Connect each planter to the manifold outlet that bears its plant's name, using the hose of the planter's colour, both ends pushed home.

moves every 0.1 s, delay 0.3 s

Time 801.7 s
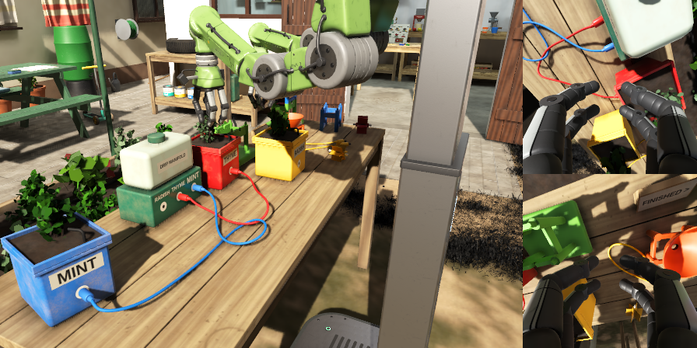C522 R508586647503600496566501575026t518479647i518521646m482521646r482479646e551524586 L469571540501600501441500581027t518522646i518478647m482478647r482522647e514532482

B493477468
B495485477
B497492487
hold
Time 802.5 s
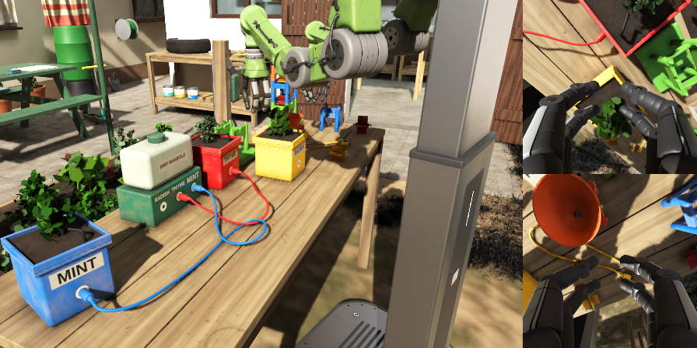C522 R556586670502600496580501561026t518479647i518521646m482521646r482479646e586524602 L497571573502600501458500591027t518522646i518478647m482478647r482522647e530532507

hold
hold
hold
hold
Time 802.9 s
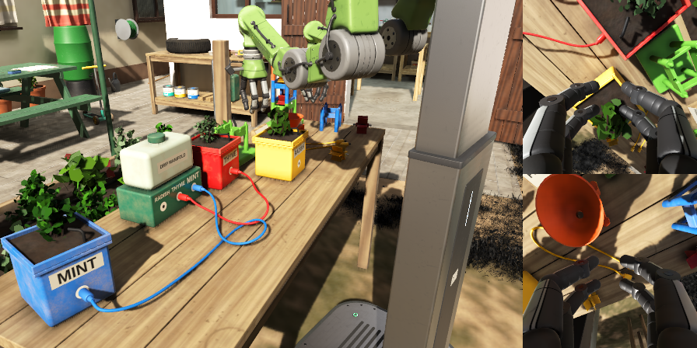C522 R555586670503600496579500561026t518479647i518521646m482521646r482479646e586524603 L496571573502600501458500591027t518522646i518478647m482478647r482522647e530532507

R500494498500499500500
R502489497500497500500
R506490495501494500500 L501499499
R510495492501489500500
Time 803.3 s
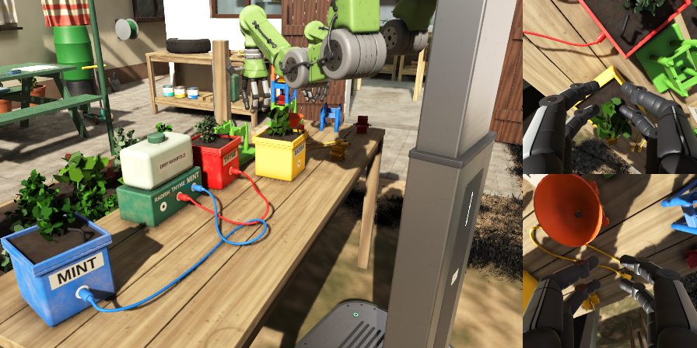C522 R555586670503600496579500561026t518479647i518521646m482521646r482479646e586524603 L496571573502600501458500591027t518522646i518478647m482478647r482522647e530532507

R515503488500483501500
R519510485500477501500
R522520482501472501500
R524526481501469501500
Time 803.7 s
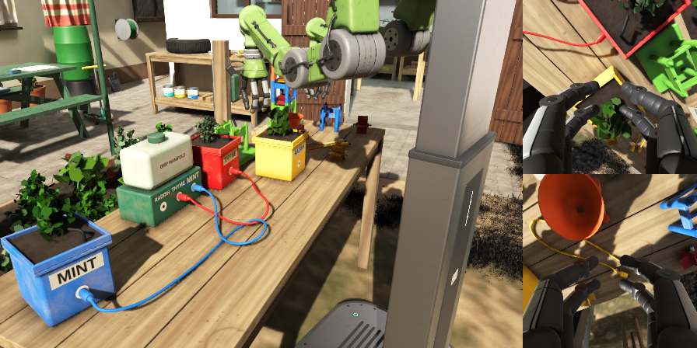C522 R557583669503600497574500568026t518479647i518521646m482521646r482479646e588524600 L496571573502600501458500591027t518522646i518478647m482478647r482522647e530532507

R526532480501468501500
R525534481501468501500
R525536481500469501500
R523536482500471501500
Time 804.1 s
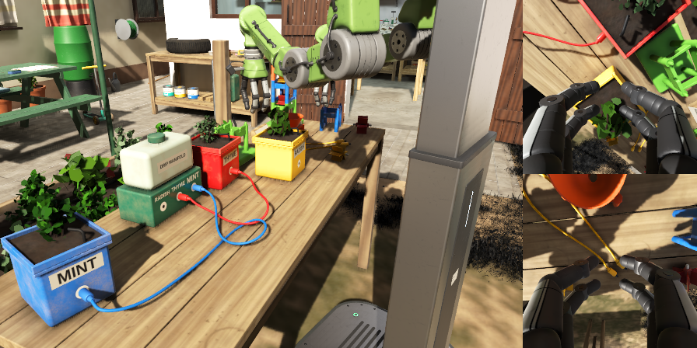C522 R566590663502600499544500590026t518479647i518521646m482521646r482479646e594533592 L496571573502600501458500591027t518522646i518478647m482478647r482522647e530532507

R520536484500475501500
R515533487500480501500
R509525492501488501500
R504517496501495500500
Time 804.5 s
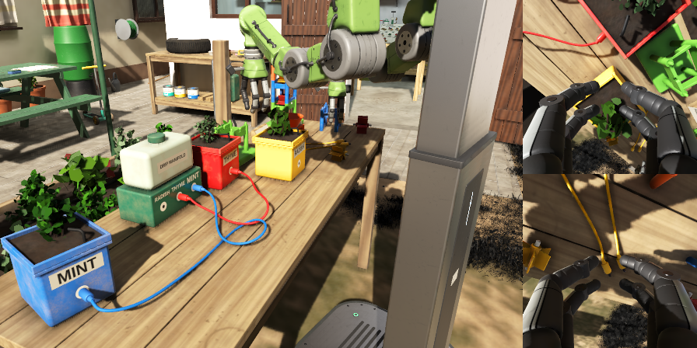C522 R576605656500600500501500600026t518479647i518521646m482521646r482479646e600543582 L496571573502600501458500591027t518522646i518478647m482478647r482522647e530532507

R501508499
R500502499
R500499499500500500500
hold
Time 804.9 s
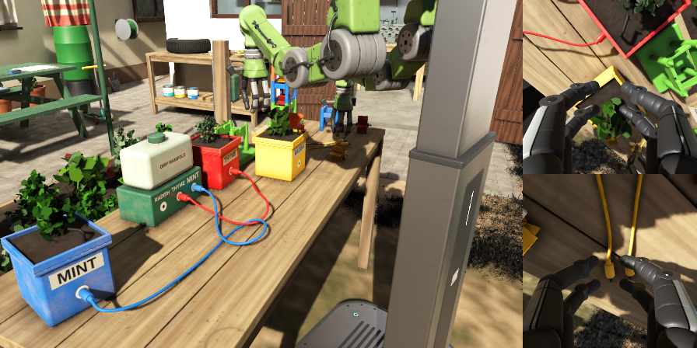C522 R581616652499600500482500598026t518479647i518521646m482521646r482479646e602548578 L496571573502600501458500591027t518522646i518478647m482478647r482522647e530532507

R500499499
R500505498500499500500
R500512498500497500500
R501518498500496500500
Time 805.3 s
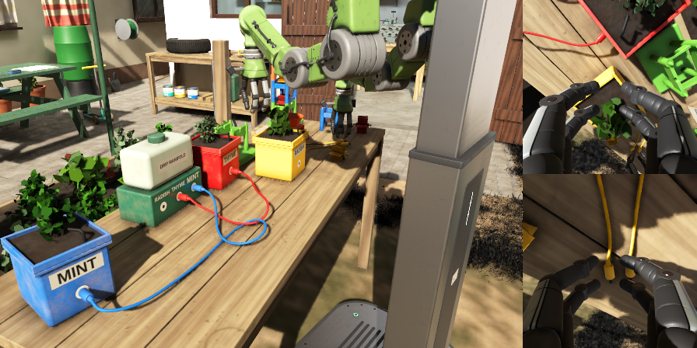C522 R581617652499600500482500598026t518479647i518521646m482521646r482479646e602548578 L496571573502600501458500591027t518522646i518478647m482478647r482522647e530532507

R501521498t500503500i500498500m500497500r500502500
R500519499501499501500t500506500i500496500m500495500r500505500
R500515498i500496500
R500507499t500506500i500496500m500495500r500505500
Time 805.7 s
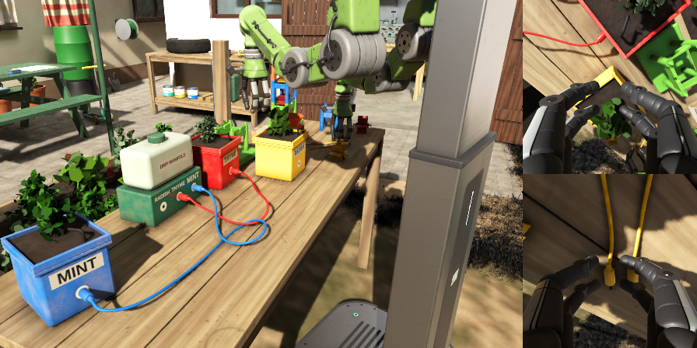C522 R581623652500600499478501598026t518479647i518521646m482521646r482479646e602549579 L496571573502600501458500591027t518522646i518478647m482478647r482522647e530532507

Rt500506500i500496500m500495500r500505500
R500499499t500506500i500496500m500495500r500505500
Rt500506500i500495500m500501500r500499500
Rt500506499i500495500
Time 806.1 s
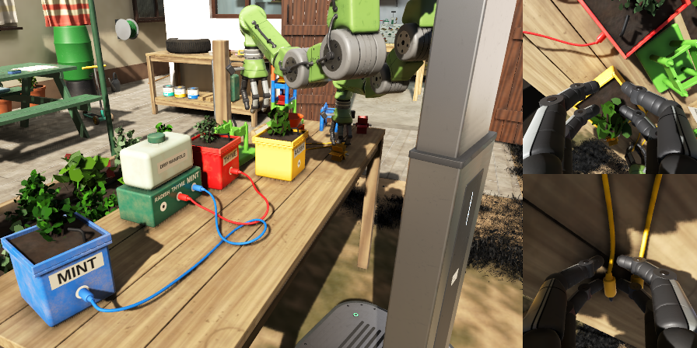C522 R581628652499600500477500597014t518486647i518516646m482515647r482483647e602550579 L496571573502600501458500591027t518522646i518478647m482478647r482522647e530532507

Rt500505499i500495500r500499499
Rt500505500i500495500
Rt500505500i500494500
Rt500506499i500493499
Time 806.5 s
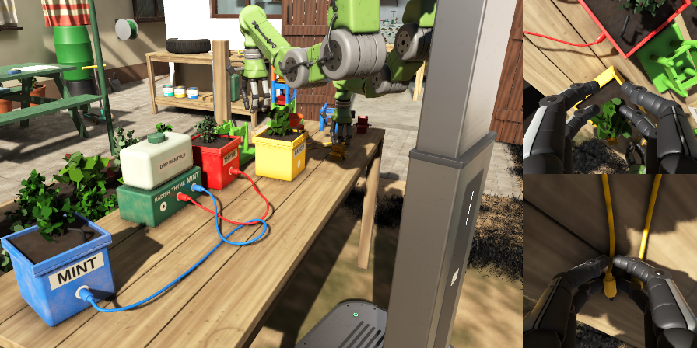C522 R581628652499600500477500597003t518493647i518512647m482516647r482483647e602550579 L496571573502600501458500591027t518522646i518478647m482478647r482522647e530532507

Rt500504499i500492499
Rt500508496i500488495m500491497r500507498
Rt500519490i500474486m500477490r500522491
Rt500528483i500462475m500465481r500534482
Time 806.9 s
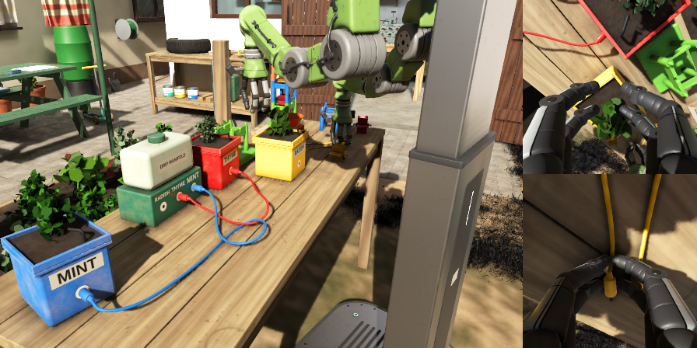C522 R581628652499600500477499597001t518494648i518511648m482516647r482483646e602550579 L496571573502600501458500591027t518522646i518478647m482478647r482522647e530532507

Rt500530481i500460472m500464478r500535479
Ri500460472
R500498499
R500493499500499500500e499501500
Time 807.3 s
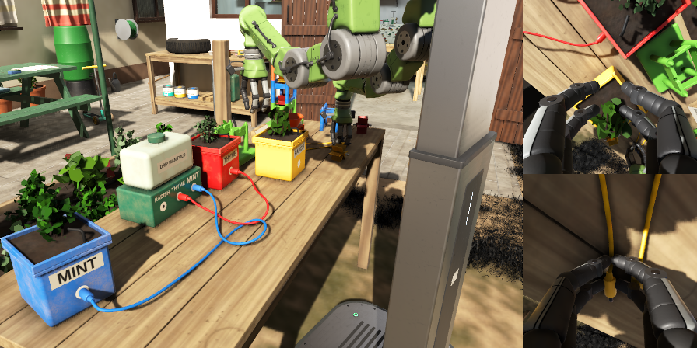C522 R581628652499600500477500597000t518495648i518510648m482513646r482486646e602550579 L496571573502600501458500591027t518522646i518478647m482478647r482522647e530532507

R499486498500497500500e500501499
R496479495500492500500e499499496
R492476492500486500500e499498495
R488478489500479500500
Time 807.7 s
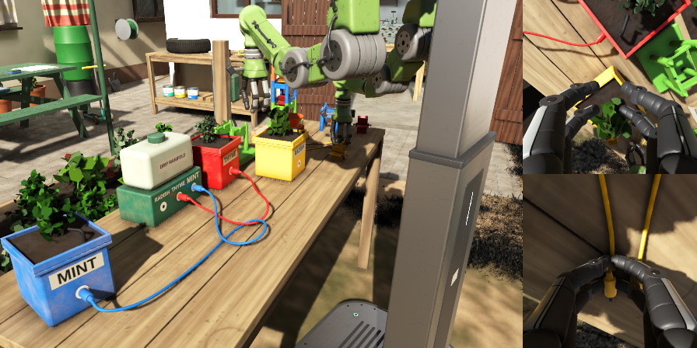C522 R581627652499600500476500597000t518495648i518509648m482513646r482486645e602550579 L496571573502600501458500591027t518522646i518478647m482478647r482522647e530532507

R485481487500473500500
R483485485499469500500
R482488485499467500500
R481490486499467500500
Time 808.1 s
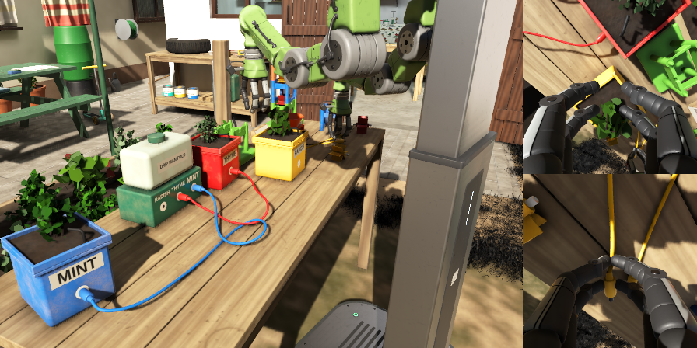C522 R577618649499600500455499589000t518495648i518509648m482513646r482486645e602550576 L496571573502600501458500591027t518522646i518478647m482478647r482522647e530532507

R481492486500467500500
R481494484499466500500
R481495483499466500500
R481494484500467500500
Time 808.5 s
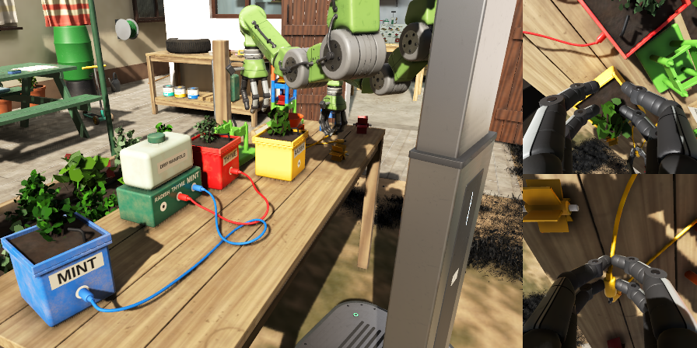C522 R569613643499600499419500559000t518495648i518509648m482513646r482486645e601550573 L496571573502600501458500591027t518522646i518478647m482478647r482522647e530532507

R481495482500467500500
R481495481499467501500
R481495479499467500500
R481492477499466500500
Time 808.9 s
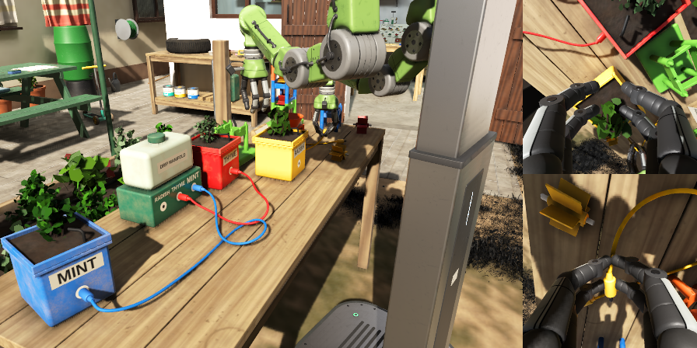C522 R562611637500600498401501515000t518495648i518509647m482513646r482486645e600550571 L496571573502600501458500591027t518522646i518478647m482478647r482522647e530532507

R481489474499466500500
R482484470499467501500
R483479466500468500500
R485473461500471500500e504499486 L500494499500501500500
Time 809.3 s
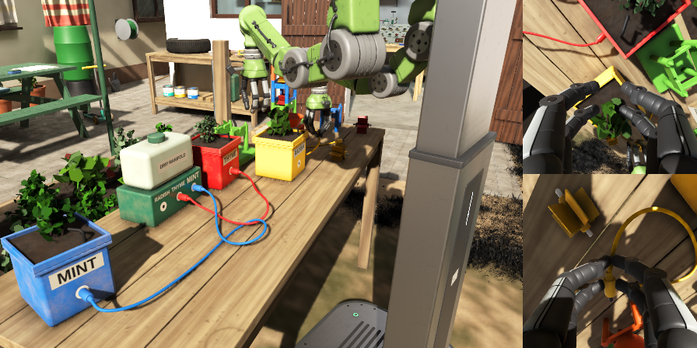C522 R553609628501600498406501467000t518495648i518509647m482513646r482486645e599551568 L496571573502600501458500591027t518522646i518478647m482478647r482522647e530532507

R488470457499474500500 L498490501500503500500
R492471455499479500500e503497492 L494491505501507500500e495487506
R496474454499484500500i500461473 L491498509501511499500
R499479456499488500500 L487510516501519498500
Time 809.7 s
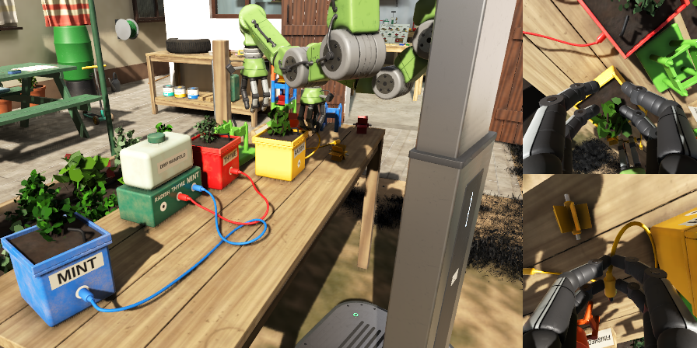C522 R547600613502600499429501429000t518495648i518509647m482513646r482486645e600550562 L496570573502600501459500591027t518522646i518478647m482478647r482522647e530532507

R502485457499492500500 L483522522500525498500
R504492457499494500500 L484534527500529498500
R505500456499495500500 L489541529501530497500
R505509459 L497543527501527497500
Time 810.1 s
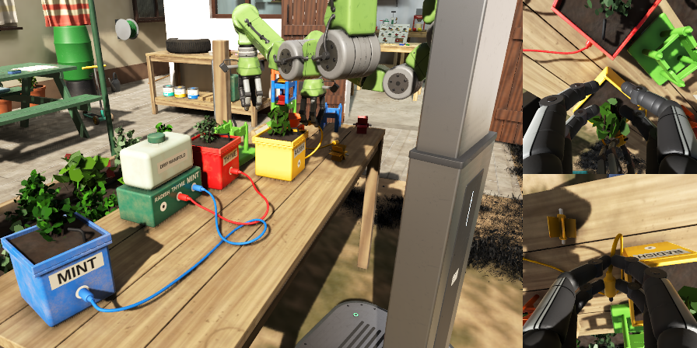C522 R545589595502600500447501415000t518495648i518509647m482513646r482486645e605549555 L492571578504600501479500598027t518522646i518478647m482478647r482522647e526528511

R505517463498498499500 L502542522501523498500
R502525470e515499496 L507538516501519499500
R499531476499499500500e511500498 L509534510502515500500e501509509
R495536483e505500499 L510531505502512500500e503512504
